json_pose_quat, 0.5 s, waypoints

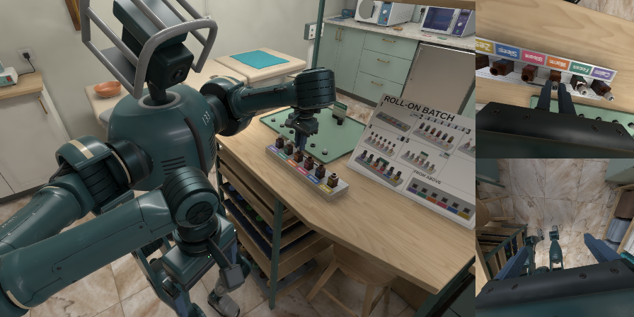R 366 -199 232, 0 0 -100, 0 -100 0, 110. L 201 444 101, 0 0 -100, -95 32 0, 14. Base. Camera 580 -348 685, -53 60 -60, 77 64 -4
{"right": {"position": [0.366, -0.199, 0.232], "rotation": [0.000, -1.000, 0.000, 0.000], "gripper": 0.110}, "left": {"position": [0.201, 0.444, 0.101], "rotation": [0.002, 0.583, -0.812, 0.001], "gripper": 0.014}, "base": [0.000, 0.000, 0.000]}

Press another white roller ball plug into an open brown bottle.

{"left": {"position": [0.201, 0.445, 0.094], "rotation": [0.000, 0.583, -0.812, 0.000], "gripper": 0.000}}
